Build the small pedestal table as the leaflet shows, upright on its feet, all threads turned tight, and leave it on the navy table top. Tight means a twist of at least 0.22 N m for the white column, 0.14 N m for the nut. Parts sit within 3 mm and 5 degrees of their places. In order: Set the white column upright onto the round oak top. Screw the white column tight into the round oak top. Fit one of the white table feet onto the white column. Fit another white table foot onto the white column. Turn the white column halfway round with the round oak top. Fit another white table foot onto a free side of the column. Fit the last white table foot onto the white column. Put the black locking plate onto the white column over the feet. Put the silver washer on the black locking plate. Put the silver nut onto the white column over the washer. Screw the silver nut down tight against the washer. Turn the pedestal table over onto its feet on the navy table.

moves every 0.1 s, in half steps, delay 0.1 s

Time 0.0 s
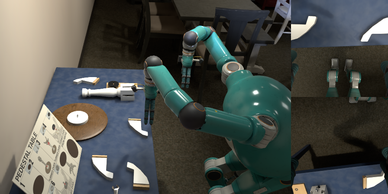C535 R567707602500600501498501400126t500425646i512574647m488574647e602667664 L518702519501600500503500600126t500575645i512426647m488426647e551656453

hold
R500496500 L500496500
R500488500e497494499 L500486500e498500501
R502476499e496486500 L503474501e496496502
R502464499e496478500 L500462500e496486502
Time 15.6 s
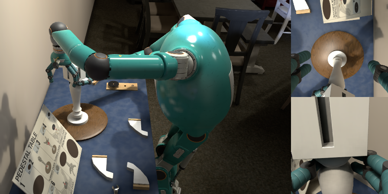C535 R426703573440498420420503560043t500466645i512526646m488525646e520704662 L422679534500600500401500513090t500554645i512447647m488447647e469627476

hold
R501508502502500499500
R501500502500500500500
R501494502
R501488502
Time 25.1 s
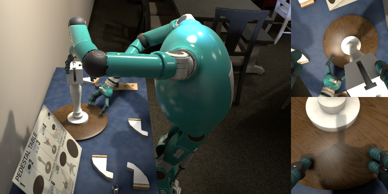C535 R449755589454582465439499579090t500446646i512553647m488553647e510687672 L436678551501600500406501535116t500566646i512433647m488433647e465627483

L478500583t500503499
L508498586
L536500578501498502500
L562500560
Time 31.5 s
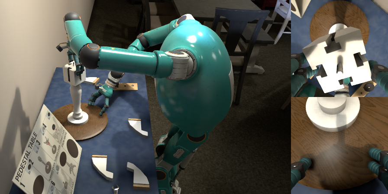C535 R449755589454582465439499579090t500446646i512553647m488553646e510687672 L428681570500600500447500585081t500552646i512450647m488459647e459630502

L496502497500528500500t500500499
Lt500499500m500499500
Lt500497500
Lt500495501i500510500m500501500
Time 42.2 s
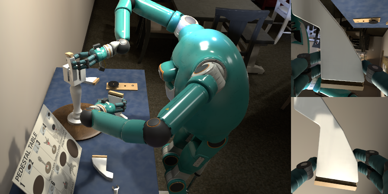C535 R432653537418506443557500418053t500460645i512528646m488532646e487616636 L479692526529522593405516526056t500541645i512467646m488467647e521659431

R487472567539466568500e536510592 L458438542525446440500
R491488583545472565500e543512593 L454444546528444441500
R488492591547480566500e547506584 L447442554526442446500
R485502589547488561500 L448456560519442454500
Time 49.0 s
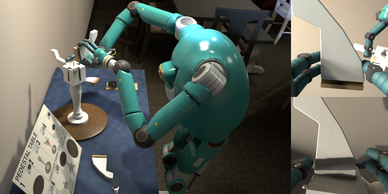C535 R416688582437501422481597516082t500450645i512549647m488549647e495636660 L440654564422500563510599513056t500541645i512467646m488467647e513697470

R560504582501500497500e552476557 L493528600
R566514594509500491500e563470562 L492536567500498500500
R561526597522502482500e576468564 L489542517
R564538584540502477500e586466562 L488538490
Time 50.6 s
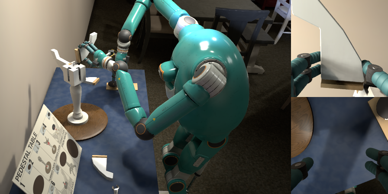C535 R478721622491599492542511590082t500450645i512549647m488549647e518618677 L437665580421500562510599513056t500541645i512467646m488467647e514703488

R515504508511498487500
R504502503504500495500
hold
hold
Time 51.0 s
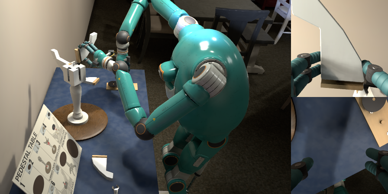C535 R482722624500600500542500591082t500450645i512549647m488549647e513617674 L437665580421500562510599513056t500541645i512467646m488467647e514703488

hold
L500502496501498502500
L500504491501496502500
L499506494
L499506498
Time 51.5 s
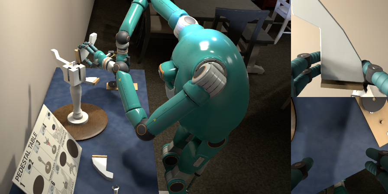C535 R482722624500600500542500591082t500450645i512549647m488549647e513617673 L437666579420499561509599513056t500541645i512467646m488467647e515704488

L500508500
L500508500
L500508500
L500506500496500502500
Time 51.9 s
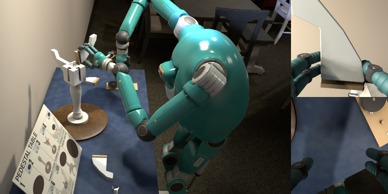C535 R482722624500600500542500591082t500450645i512549647m488549647e513617673 L437667579420499560509599513056t500541645i512467646m488467647e516705488

L501508502496500505500
L502506504494500505500
L502508504492500506500
L501508502492500506500
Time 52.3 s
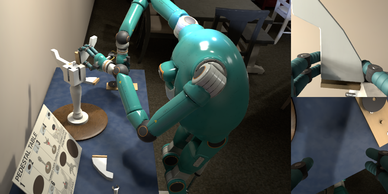C535 R482722624500600500542500591082t500450645i512549647m488549647e513617673 L437669579420499560506599510056t500541645i512467646m488467647e517705487

L501514502494500505500
L501514502494500505500
L500510500
hold
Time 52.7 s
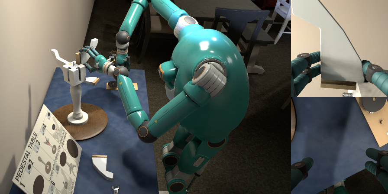C535 R482722624500600500542500591082t500450645i512549647m488549647e513617673 L437671580420499560502600505056t500541645i512467646m488467647e517706487

L500500500
hold
L500502500
L500512500
L500524500
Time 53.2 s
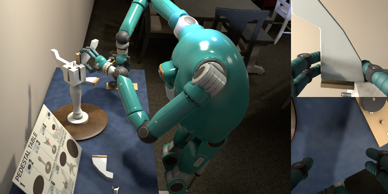C535 R482722624500600500542500591082t500450645i512549647m488549647e513617673 L437672580420499560501600504056t500541645i512467646m488467647e518706486

L500532500
L500534500
L500534500
L500532500
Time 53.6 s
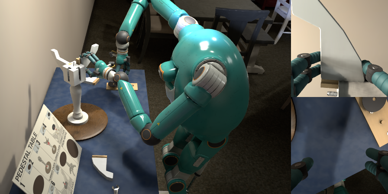C535 R482722624500600500542500591082t500450645i512549647m488549647e513617673 L437679580420499560501600504056t500541645i512467646m488467647e521709487

L500526500e509506495
L500522500e507504496
L500516500
L500510500
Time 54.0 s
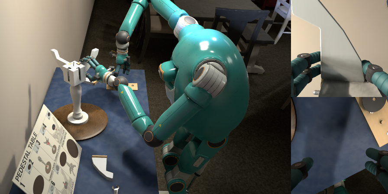C535 R482721624500600500542500591082t500450645i512549647m488549647e513617673 L437685580420499560502600504056t500541645i512467646m488467647e524711486

L500504500
hold
Li500521494m500521495
hold
Rt500496500i500504500m500504500 Lt500480496i500516496m500516497
Rt500489500i500512500m500512500 Lt500493499i500505499m500506499
Ri500511500 Lt500501500i500499500m500499500
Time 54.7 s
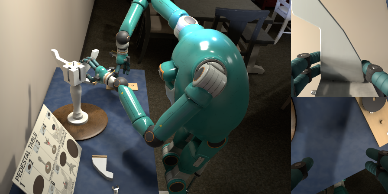C535 R482722624500600500542500591086t500448645i512551647m488551647e513617673 L437685580420498560501600504057t500541645i512467646m488467647e525711487

Rt500493500 Lt500502500i500498500m500498500
Lt500503500i500497500m500497500
Lt500504500i500497500m500497500
Lt500511500i500485500m500485500
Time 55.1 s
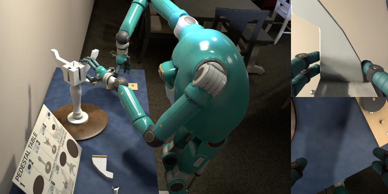C535 R482722624500600500542500591104t500439646i512560647m488560647e513617673 L437686580420499560501600504062t500543645i512464646m488464647e525711487

L500500500t500515500i500478500m500478499
Lt500517500i500480500m500480499
Lt500509500
hold
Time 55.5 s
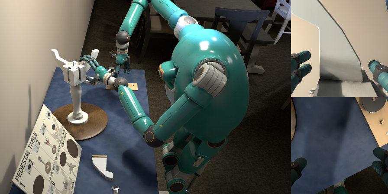C535 R482722624500600500542500591104t500439646i512560647m488560647e513617673 L437686580420499560502600504096t500558645i512445647m488444647e525711487

Lm500499500
hold
hold
R498496496
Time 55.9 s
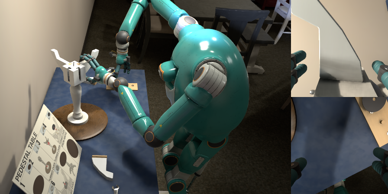C535 R482722624500600500542500591104t500439646i512560647m488560647e513617673 L437686580420499560502600504104t500561645i512440647m488440646e525711487

R486480487499494503500
R471458474500488504500
R461430464500484504500
R455408456500478504500 L504500495
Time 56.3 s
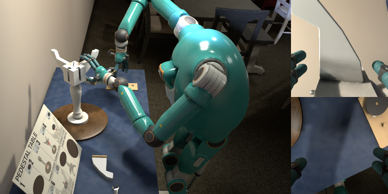C535 R478717621498600500538501593104t500439646i512560647m488560647e512616672 L437686580420499560501600504104t500561645i512440647m488440646e525711487

R455396451500474504500e493456472 L522500482
R457392452502472504500e491454469 L545502466
R455392451503468501500e484460464 L569506442496504505500
R448396450504466500500e481464454 L582514427490510512500
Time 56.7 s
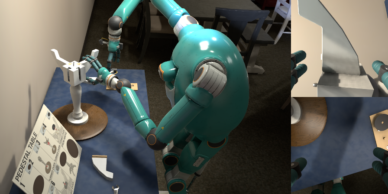C535 R467692609495600500516501599105t500439646i512560647m488560647e510605665 L444686574420498561501600504104t500561645i512440647m488440646e531714478

R440400452508466498500e468468442 L570536417482524530500
R440402450510468497500e464468431 L553554410471540544500
R453408439510472497500 L544560406466554544500
R470418428507478496500 L539558401466562538500
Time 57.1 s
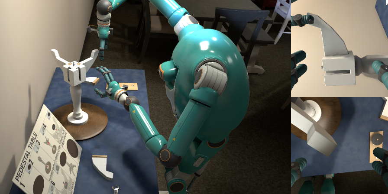C535 R456673600496600503494496600105t500439646i512560647m488560647e505599654 L458693558433493574481598492104t500561645i512440647m488440646e540709455

R492444414502482495500 L535552397461564529500
R511468404495486496500 L532542391451566523500
R517488415492492497500e486490451 L530538397443562520500e453356448
R516496435492496497500e492492466 L530538410436556519500e459374472
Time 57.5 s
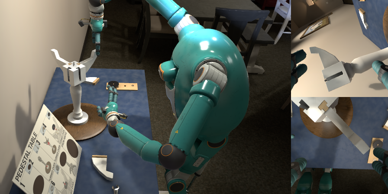C535 R453659582499600504479496598105t500439646i512560647m488560647e498595638 L468704537474507596451585480104t500561645i512440647m488440646e534679431

R511500465495498498500 L531538425430550522500e461386486
L529536434427546524500e467396497
L528538436426542527500
L526534437427542529500
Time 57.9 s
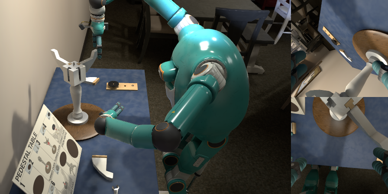C535 R456659572500600501477500597105t500439646i512560647m488560647e497594633 L476714520505553585428561466104t500561645i512440647m488440646e527655427

R500502500 L530538440429542528500
L530540440429544528500
L530540440432544526500
L527540443438540523500
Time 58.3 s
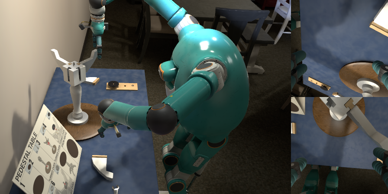C535 R456659572500600500477500597105t500439646i512560647m488560647e497594633 L483724505510590542408524470104t500561645i512440647m488440646e522641429

L522534455449534519500
L514524466463526515500
L506514481478514509500
hold
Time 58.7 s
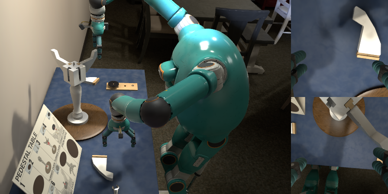C535 R456659573500600500477500597105t500439646i512560647m488560647e497594633 L488732494501600502400501491104t500561645i512440647m488440646e517639433

L500500500
hold
L500500500
B507500500
B522500499
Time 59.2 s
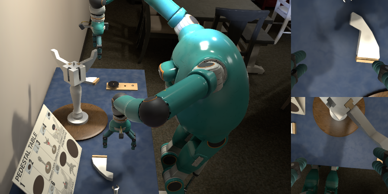C535 R456659573500600500477500597105t500439646i512560647m488560647e497594633 L488732493500600500400500492104t500561645i512440647m488440646e516639433

B536499498
B545499498
B545499498
B536500499
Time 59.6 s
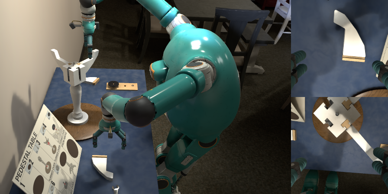C535 R442659572500600500477500597105t500439646i512560647m488560647e484594633 L474732493500600500400500492104t500561645i512440647m488440646e502639433

B520500499
hold
hold
hold
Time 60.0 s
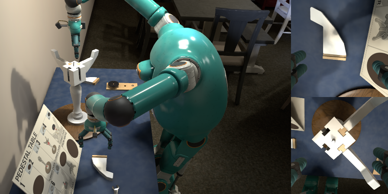C535 R431659572500600500478500597105t500439646i512560647m488560647e474594633 L463732493500600500400500492104t500561645i512440647m488440646e492639432

hold
hold
hold
hold
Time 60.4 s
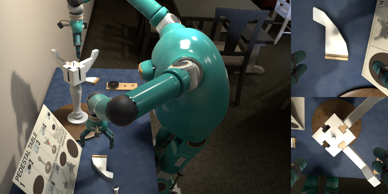C535 R432659572500600500478500597105t500439646i512560647m488560647e474594633 L464732493500600500400500492104t500561645i512440647m488440646e492639432

hold
L500500500
hold
R499512498 L500508500
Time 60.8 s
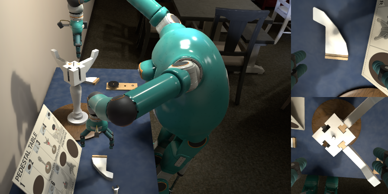C535 R432659572500600500478500597105t500439646i512560647m488560647e474594633 L464732493500600500400500492104t500561645i512440647m488440646e492639432

R500534496500498500500 L503520496
R500552496 L502536495
R499556498 L501552497
R500542500 L500554500
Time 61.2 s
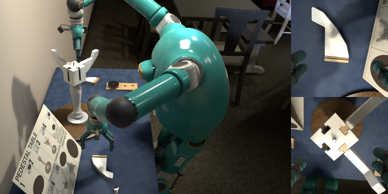C535 R432665572500600500477500597105t500439646i512560647m488560647e472597633 L464736492500600500400500492104t500561645i512440647m488440646e492642433

R500518500 L500542500
L500524500
L500510500
hold
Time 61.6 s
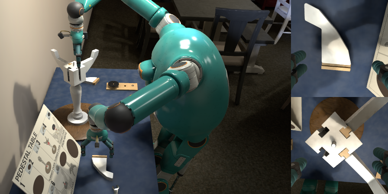C535 R432671572500600500477500597105t500439646i512560647m488560647e471599633 L464745492500600500400500492104t500561645i512440647m488440646e490647434

R500502500
hold
hold
L502500499
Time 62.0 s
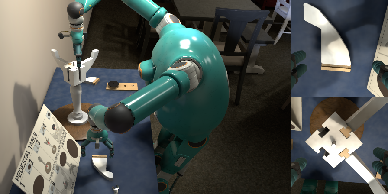C535 R432671572500600500477500597105t500439646i512560647m488560647e471599633 L464746492500600500400500492104t500561645i512440647m488440646e490648434

hold
hold
hold
R502524499500498500500
R504548500500496500500
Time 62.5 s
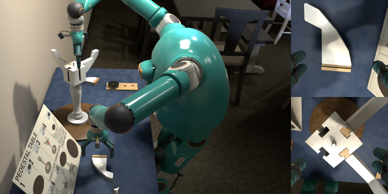C535 R432671572500600500477500597105t500439646i512560647m488560647e471599633 L464746492500600500400500492104t500561645i512440647m488440646e490648434

R504552503500502500500
R500538500498514501500e495506496
R500524500498532501500
R501510497498552501500
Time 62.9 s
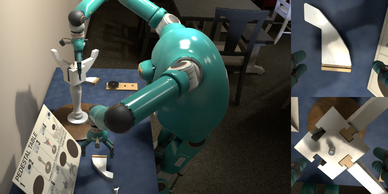C535 R433681572500600500480500598105t500439646i512560647m488560647e469602633 L464746492500600500400500492104t500561645i512440647m488440646e490648434

R504506491498570501500
R505500484498582501500
R504498482498592501500m500495501e505478475
R500498482500596500500m500493501e506476468
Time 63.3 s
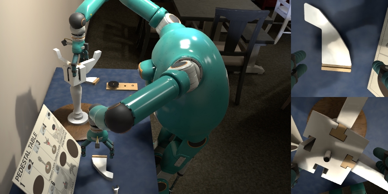C535 R433682569500600499526501596111t500435645i512560647m488566645e470600631 L464746492500600500400500492104t500561645i512440647m488440646e490648434

R497498481498598501500t500505501m500491502e505478466
R493498481498600501500m500489502
R491498482498600501500t500507501m500488502
R487496484499602503500t500508502m500486503
